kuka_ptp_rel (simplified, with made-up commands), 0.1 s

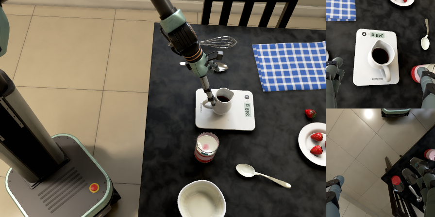R joints 55 0 57 0 -112 -90, 656 -237 402, 0 0 -100, 0 100 0, 126, tips 0 -75 146, 12 74 147, -12 74 147. L joints -38 62 88 -148 25 -23, 349 616 162, 47 24 -85, 66 -74 15, 126, tips 0 75 145, 12 -74 146, -12 -74 147. Torso joints 918. Camera 699 64 1182, -34 31 -89, 67 74 0

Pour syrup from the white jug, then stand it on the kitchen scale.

END
